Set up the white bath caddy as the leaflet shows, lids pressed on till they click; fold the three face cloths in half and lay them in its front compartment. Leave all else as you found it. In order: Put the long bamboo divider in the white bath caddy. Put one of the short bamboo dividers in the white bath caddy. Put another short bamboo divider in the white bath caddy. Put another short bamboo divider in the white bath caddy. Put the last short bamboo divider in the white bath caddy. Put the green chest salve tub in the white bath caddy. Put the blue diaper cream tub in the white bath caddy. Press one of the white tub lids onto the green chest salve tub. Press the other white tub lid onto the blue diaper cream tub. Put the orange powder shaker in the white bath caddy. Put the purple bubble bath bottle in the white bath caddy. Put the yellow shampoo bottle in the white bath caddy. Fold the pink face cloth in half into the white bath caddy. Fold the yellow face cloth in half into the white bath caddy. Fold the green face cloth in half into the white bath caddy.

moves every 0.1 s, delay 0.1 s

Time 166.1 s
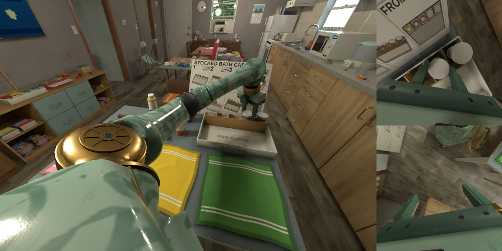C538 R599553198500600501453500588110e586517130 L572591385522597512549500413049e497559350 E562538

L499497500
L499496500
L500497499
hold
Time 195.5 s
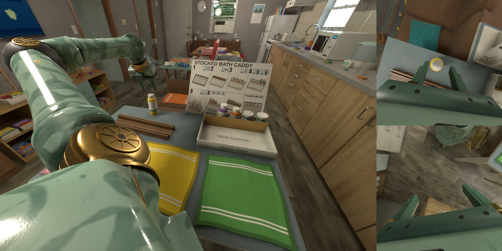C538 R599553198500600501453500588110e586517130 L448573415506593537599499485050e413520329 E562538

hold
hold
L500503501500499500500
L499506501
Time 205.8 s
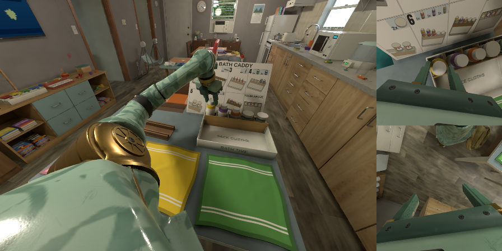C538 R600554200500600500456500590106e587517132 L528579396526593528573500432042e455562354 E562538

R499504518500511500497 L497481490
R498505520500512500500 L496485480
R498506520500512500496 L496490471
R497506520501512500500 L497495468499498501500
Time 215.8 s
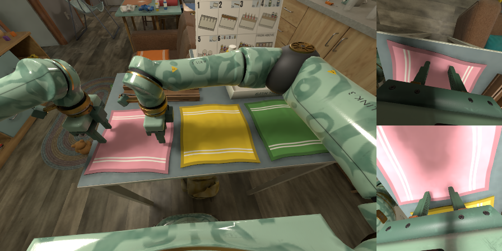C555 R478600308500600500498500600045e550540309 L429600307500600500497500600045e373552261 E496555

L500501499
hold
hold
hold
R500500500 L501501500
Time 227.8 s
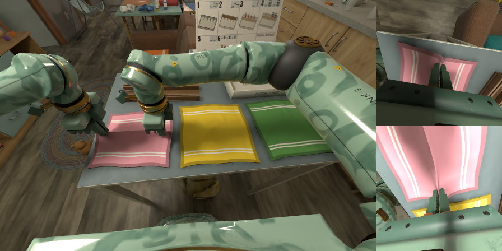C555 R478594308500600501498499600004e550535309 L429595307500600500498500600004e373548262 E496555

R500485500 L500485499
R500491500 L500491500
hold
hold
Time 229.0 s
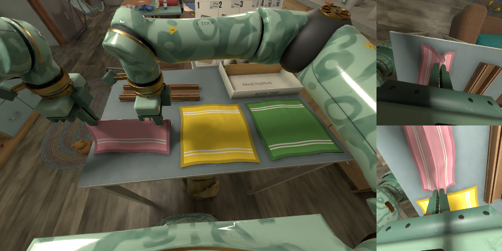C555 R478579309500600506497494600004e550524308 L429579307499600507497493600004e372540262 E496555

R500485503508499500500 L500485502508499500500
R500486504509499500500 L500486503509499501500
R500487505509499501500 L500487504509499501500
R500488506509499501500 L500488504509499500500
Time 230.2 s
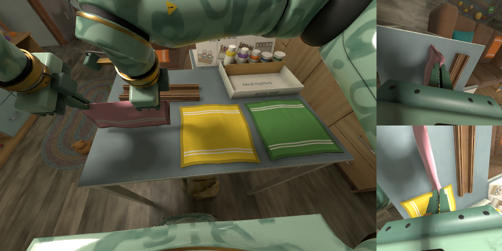C555 R478567315498593537493463593004e550514306 L429568312497593537493462592004e370538258 E496555

hold
hold
hold
hold
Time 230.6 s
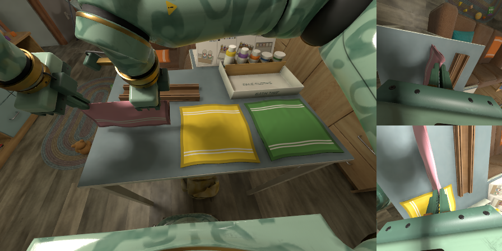C555 R478567315498593537493463593004e550514306 L429568312497593537493462592004e370538258 E496555

hold
hold
hold
hold
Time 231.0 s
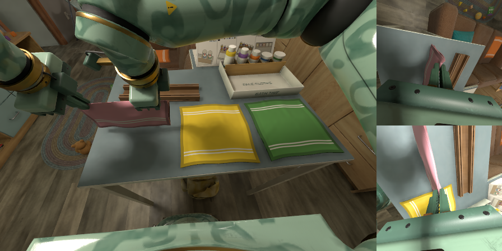C555 R478567315498593537493463593004e550514306 L429568312497593537493462592004e370538258 E496555

hold
hold
hold
hold
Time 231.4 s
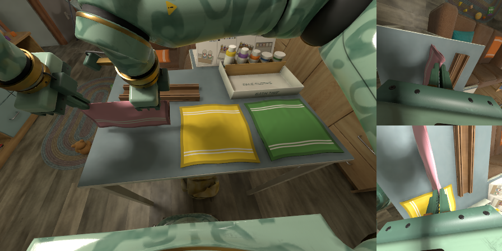C555 R478567315498593537493463593004e550514306 L429568312497593537493462592004e370538258 E496555

hold
B500499501
B501493501
B502482502
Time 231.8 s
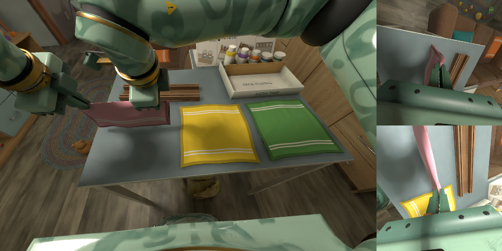C555 R478567315498593537493463593004e550514306 L429568312498593537493462592004e370538258 E496555

B504470503
B506460503
B507451505
B507445506
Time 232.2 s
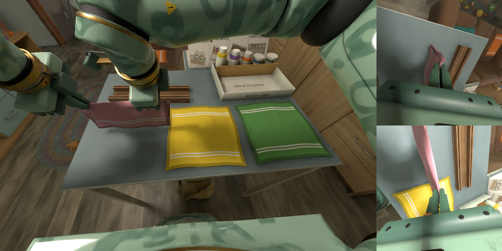C555 R478567315498593537493463593004e550514306 L429568312498593537493463592004e370538258 E496555

B508439506
B509437506
B509435506
B508439506
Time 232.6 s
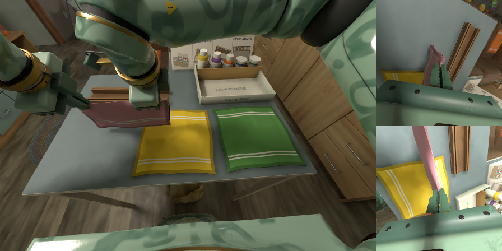C555 R478567315498593537493463593004e550514306 L429568312497593537493463592004e369538258 E496555

B508442506
B507447505
B506457504
B505466503
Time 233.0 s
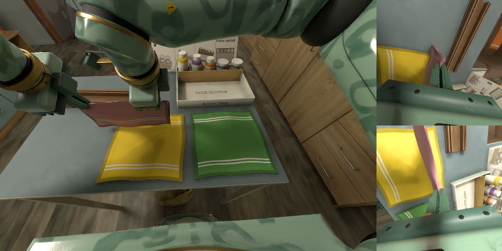C555 R478567315497593537493463593004e547514305 L429568312497593537494463592004e367538258 E496555

B503476502
B502488501
hold
hold
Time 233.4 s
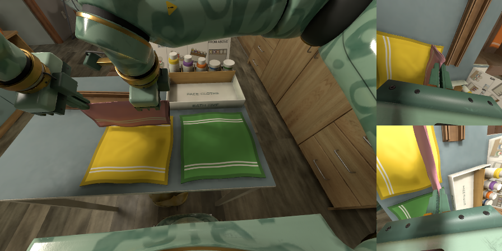C555 R478567315497593537493463593004e550514306 L429568312497593537493462592004e369538258 E496555

hold
hold
hold
hold
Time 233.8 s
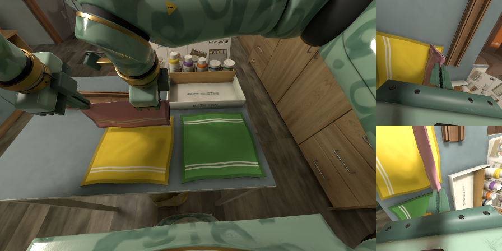C555 R478567315498593537493463593004e550514306 L429568312497593537493462592004e369538258 E496555

hold
hold
hold
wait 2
R504496502 L504496502
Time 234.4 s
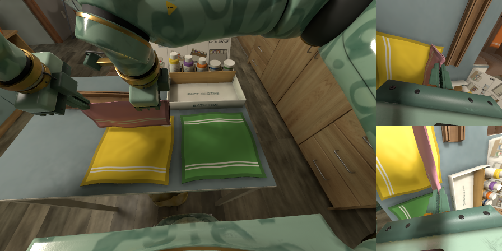C555 R478567315498593537493463593004e550514306 L429568312497593537493462592004e370538258 E496555

R509492506 L509492506
R514488510 L514488510
R517485513 L517485512
R519487514 L519487513
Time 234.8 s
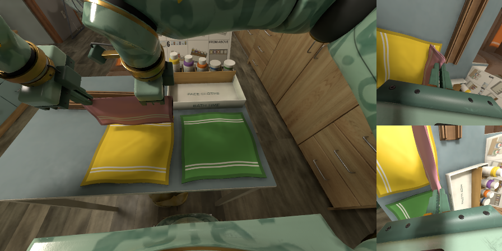C555 R483563319498593537493463593004e556511305 L433564315497593537493463593004e374535266 E496555

R520491513501500500500 L520491513
R522495513 L522495513
R524497512501500500500 L523497512502500500500
R526498512 L525498512
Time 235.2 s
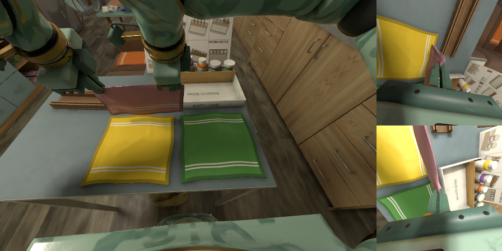C555 R492560325497593538493462592004e566511305 L443561321497593537493463592004e382532275 E496555

R527498512502501500500 L527498512
R528499511 L528498511502500500500
R529499511 L529498511
R530498510501500499500 L529499510e525500519
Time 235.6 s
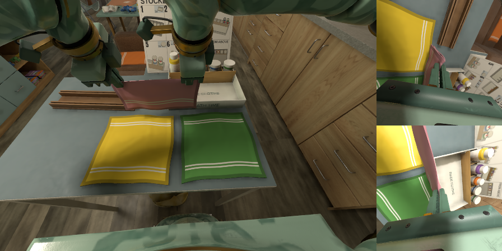C555 R504560330497592539494461592004e578511303 L455560327497592539494461592004e392530284 E496555

R530499510 L530499511501501499500
R529499511502501500500 L530499511502501500500
R530499511 L529499511
R530499511 L528498511502500500500
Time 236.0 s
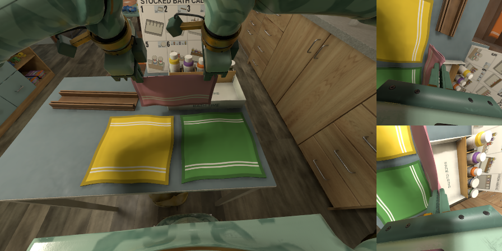C555 R517560335498591541494459591004e590512299 L468560332497592540494460591004e404529292 E496555

R527499511501500500500 L527498512
R525498512502501500500 L525499512502501499500
R524499513 L524499513
R521499513 L521499514502500500500e523506508
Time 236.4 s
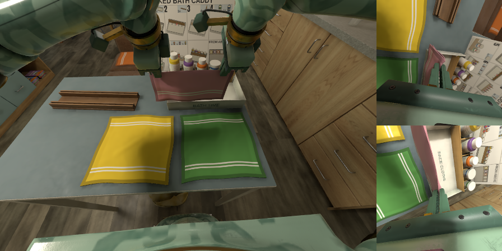C555 R527559339497591542495458591004e597514296 L478560336497591541495459591004e412529296 E496555

R519499514502500499500 L519499515502500500500
R516499515 L515499515502501500500
R512499516502500500500 L512499516
R508499517 L508499518502500500500
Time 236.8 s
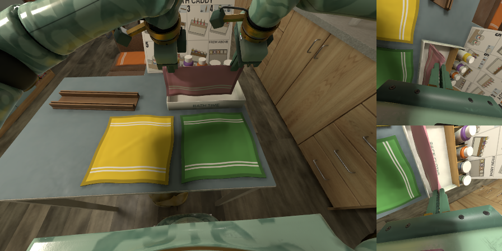C555 R536560347498590543495457590004e603516294 L487560344497590543496457590004e423531299 E496555

R505500519501501500500 L505499520
R503500522502501500500 L503500523502501499500
R503500525 L503501526502501499500
R503501528502500500500 L502501529503500500500
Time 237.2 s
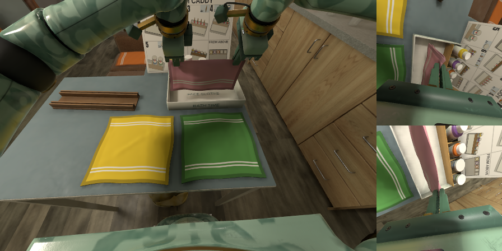C555 R539560355498590544496456589004e601517295 L490560352498590544496456590004e428533300 E496555

R502502529 L502501530
R501503528502500500500 L502502529503500500500
R501504526503500500500 L501503527
R500507524 L499507525
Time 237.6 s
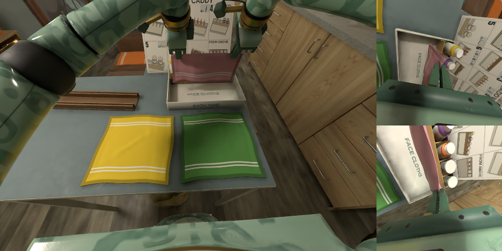C555 R540561369499589546496454589004e595519299 L491562366497589546496454589004e437535301 E496555

R499511521 L498512522
R498517516 L499517518
R499520512 L499520513
R500518507 L499518507
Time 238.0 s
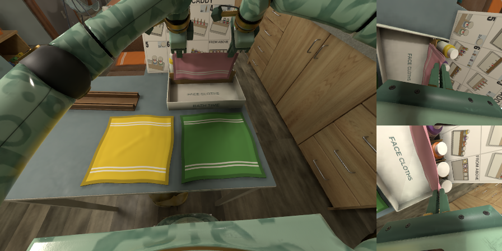C555 R540568377499588547496453588004e591523302 L491568375497589546496454589004e442539301 E496555

R499514503 L499514503
R499507500 L499508501
hold
R500499499500499501500
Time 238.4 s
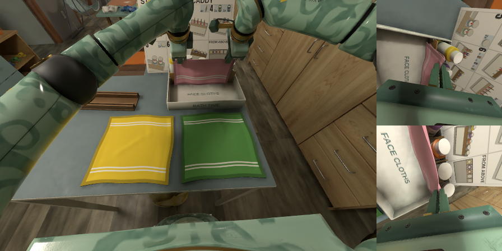C555 R540573379499588547496453588004e591526302 L490573377497588547496453588004e442541301 E496555

hold
hold
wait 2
R501498499
hold
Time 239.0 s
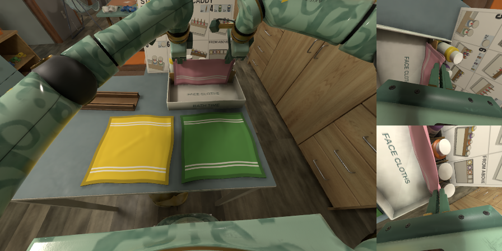C555 R539573379497588547496453588004e591526302 L490573377497588547496453588004e442541301 E496555

R500498499
hold
hold
hold
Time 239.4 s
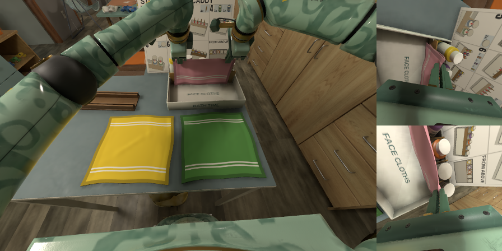C555 R540572379497588547496453588004e592526302 L490573377497588547496453588004e442541301 E496555

hold
R500502497 L500502497
R500506495 L500505495
R500509492499500500500 L500508492499500500500
R500509490498501500500 L500509489498500499500
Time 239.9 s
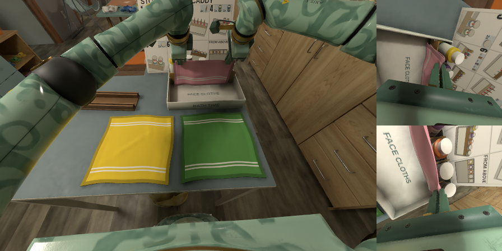C555 R540574378497588547496453588004e593527302 L490575375497588547496453588004e440543301 E496555

R500509487 L501509487
R501509486499500499500 L500509486499500500500
R501509486 L501509485498500500500
R501509486498500500500e506507498 L501508486
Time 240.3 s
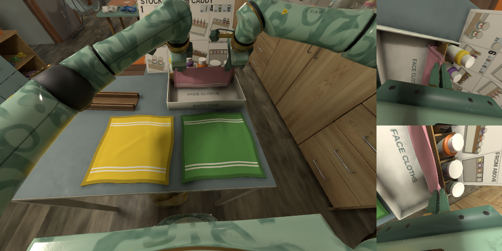C555 R540579372498589545496455589004e595528301 L491579370498589545496455589004e436546301 E496555

R501509486 L500509487499500500500
R501509487499500500500 L500510487
R500510487499500500500 L500510487499500500500
R500510487499500500500 L500510487
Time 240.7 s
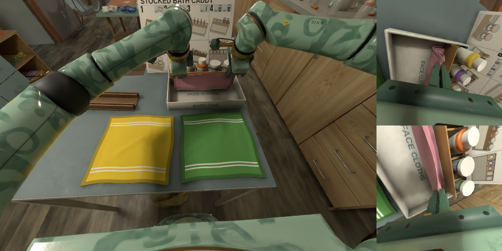C555 R540582367498590543496457590004e598530300 L491583365498590544496456590004e434549300 E496555

R501510488 L501510488498500500500
R501510488499500500500 L501510488
R501510488 L501511488
R501511488499500500500 L500511488
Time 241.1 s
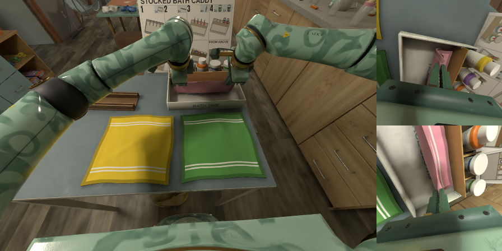C555 R540588361498591542496458591004e601533298 L491588359498591542495458591004e431552299 E496555

R500511489 L500511488499500500500
R500511489 L500511489
R500512489 L500512490
R500511490 L500512491
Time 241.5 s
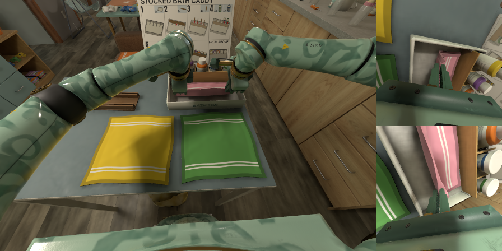C555 R541593356498591541496459591004e603535297 L491594354498591541495459591004e429556298 E496555

R501509492 L501509492
R501506495 L501506494
R500504497
L499501499
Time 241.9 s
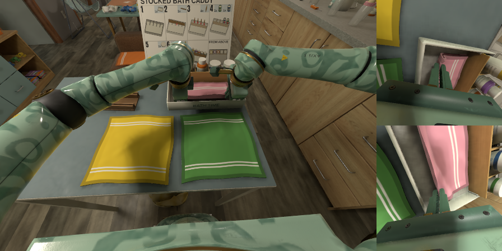C555 R541597354498591541496459591004e604536297 L492597351498591541496459591004e428557298 E496555

hold
hold
hold
R500499499500500500512 L500499499500500500512
R500498498 L500498498
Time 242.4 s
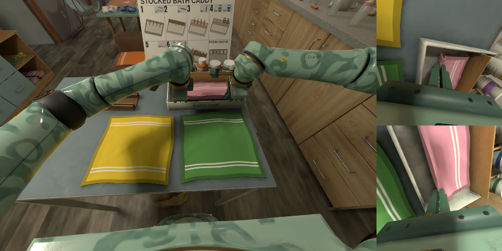C555 R541597354498591541496459591004e603537297 L491598351498591541496459591004e428558297 E496555

R500498497 L500498497
R500498498
L500499499
R500499499
